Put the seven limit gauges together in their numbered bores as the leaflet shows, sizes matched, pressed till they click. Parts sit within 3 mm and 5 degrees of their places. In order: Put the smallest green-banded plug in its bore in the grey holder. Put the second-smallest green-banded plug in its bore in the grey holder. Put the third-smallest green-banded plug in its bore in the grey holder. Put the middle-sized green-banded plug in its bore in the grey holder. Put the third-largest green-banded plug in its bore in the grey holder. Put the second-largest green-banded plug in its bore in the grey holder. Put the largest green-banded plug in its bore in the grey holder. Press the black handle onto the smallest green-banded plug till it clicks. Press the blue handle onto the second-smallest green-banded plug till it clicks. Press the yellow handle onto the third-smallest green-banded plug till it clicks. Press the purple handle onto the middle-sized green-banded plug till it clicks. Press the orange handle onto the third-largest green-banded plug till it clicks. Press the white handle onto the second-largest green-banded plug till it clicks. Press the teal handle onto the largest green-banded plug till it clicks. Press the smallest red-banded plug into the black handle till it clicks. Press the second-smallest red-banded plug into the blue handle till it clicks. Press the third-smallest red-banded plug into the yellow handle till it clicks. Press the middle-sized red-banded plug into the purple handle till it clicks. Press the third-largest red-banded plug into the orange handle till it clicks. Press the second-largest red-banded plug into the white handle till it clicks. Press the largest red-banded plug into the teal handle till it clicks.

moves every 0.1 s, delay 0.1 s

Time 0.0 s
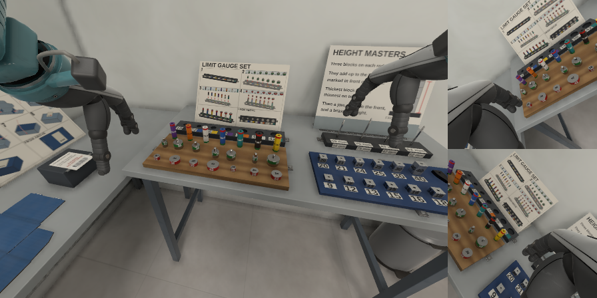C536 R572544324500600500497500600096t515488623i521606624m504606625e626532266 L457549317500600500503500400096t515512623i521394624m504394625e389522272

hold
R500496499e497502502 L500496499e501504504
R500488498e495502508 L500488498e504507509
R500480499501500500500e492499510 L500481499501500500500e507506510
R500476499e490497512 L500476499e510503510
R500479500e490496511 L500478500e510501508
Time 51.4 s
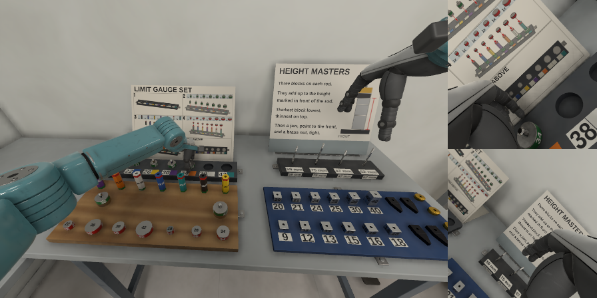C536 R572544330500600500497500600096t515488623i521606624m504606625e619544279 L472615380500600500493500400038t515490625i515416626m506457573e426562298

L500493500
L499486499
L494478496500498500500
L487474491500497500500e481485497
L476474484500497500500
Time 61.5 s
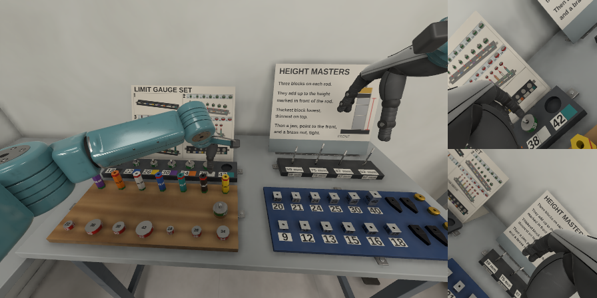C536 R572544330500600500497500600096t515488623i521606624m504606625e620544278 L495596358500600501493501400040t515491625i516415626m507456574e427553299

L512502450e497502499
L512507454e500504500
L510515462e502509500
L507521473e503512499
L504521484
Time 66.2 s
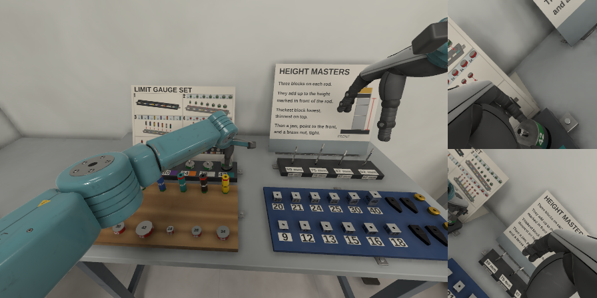C536 R572544330500600500497500600096t515488623i521606624m504606625e620544278 L507610378500600500493500400023t515481624i515430625m507455563e457558299

L500505500
L500505500
L500505500
L500504500
L500504500
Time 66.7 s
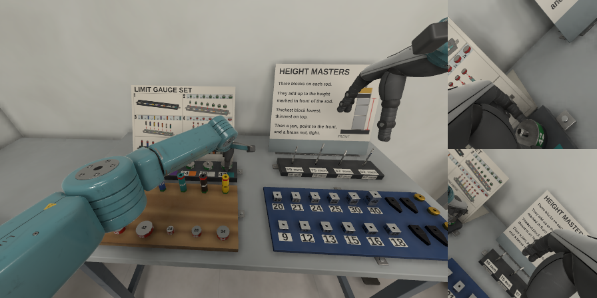C536 R572544330500600500497500600096t515488623i521606624m504606625e620544278 L507613378500600500494500400023t515481624i515430625m507455563e458559298

hold
hold
hold
L500500500t501489498i501510498
Lt500496500i500504500
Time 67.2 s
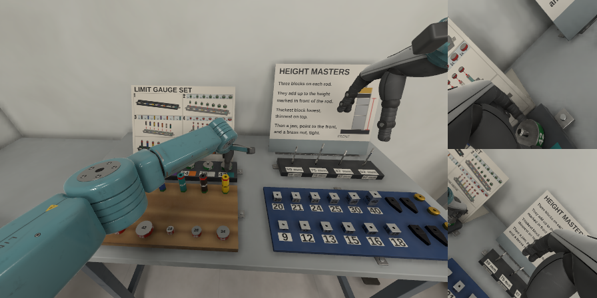C536 R572544330500600500497500600096t515488623i521606624m504606625e620544278 L507615378500600500494500400023t515481624i515430625m507455563e458560298

Lt500501500i500499500
Lt500501500i500499500
Lt500502500i500498500
Lt500502500i500498500
Lt500505500i500493500m500500502
Lt500505500i500492500m500501506
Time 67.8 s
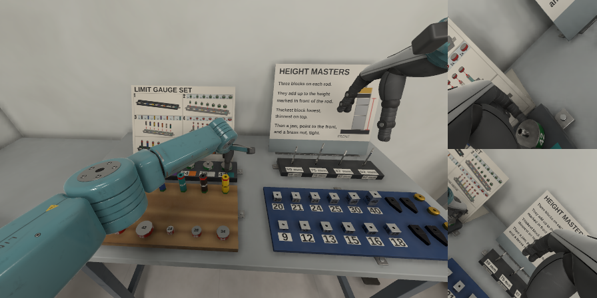C536 R572544330500600500497500600096t515488623i521606624m504606625e620544279 L507615378500600500494500400028t515484625i515427626m507455563e458560298

Lt500502500
Lm500500506
Lt500499500m499500506
hold
L500499500
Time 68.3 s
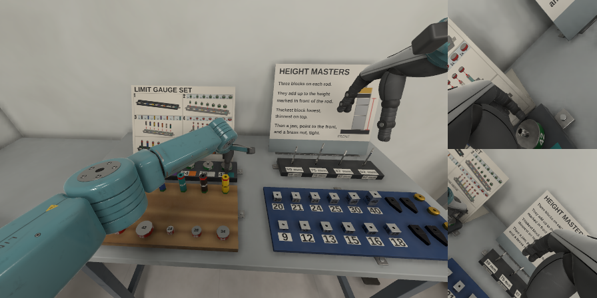C536 R572544330500600500497500600096t515488623i521606624m504606625e620544279 L507615378500600500494500400034t515487625i515420626m506456572e458560298

L500493500
L500486499m500500501
L497479495
L492475489
L484474478
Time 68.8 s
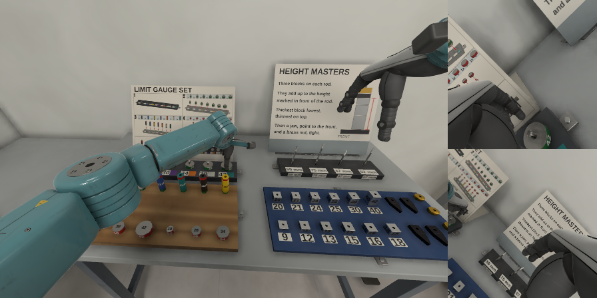C536 R572544330500600500497500600096t515488623i521606624m504606625e619544278 L506608377500600500494500400034t515487625i515420626m506456574e455558299

L478476469e448490503
L475477464e448489499
L475480463e454491496
L477487465
L478495467
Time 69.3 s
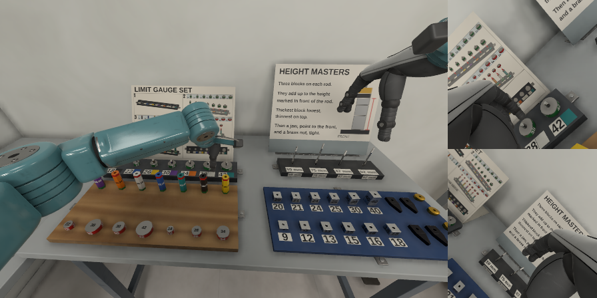C536 R572544330500600500497500600096t515488623i521606624m504606625e620544279 L495596361500600501493501400034t515487625i515420626m506456574e431553300

L482500474
L487502481
L494502490
L498501496
hold
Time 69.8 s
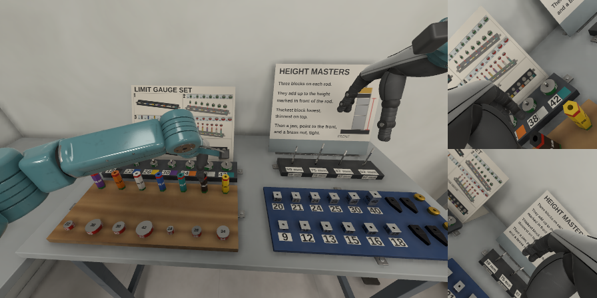C536 R572544330500600500497500600096t515488623i521606624m504606625e620544279 L488596350500600501493501400034t515487625i515420626m506456574e419554297

hold
hold
L500508500t500495500i500505500
L500516500
L500518500t500495500i500505500
L500516500t500496500i500506500
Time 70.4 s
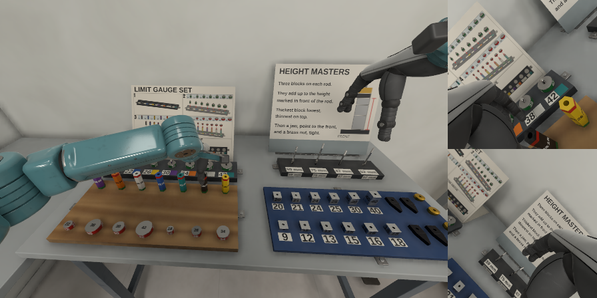C536 R572544330500600500497500600096t515488623i521606624m504606625e619544279 L488600350500600500493500400028t515483625i515423626m506456574e419556297

L500510500t500496500i500506500
L500506500t500496500i500506500
L500503500t500496500i500507500
Lt500495500i500507500
Lt500495500i500507500
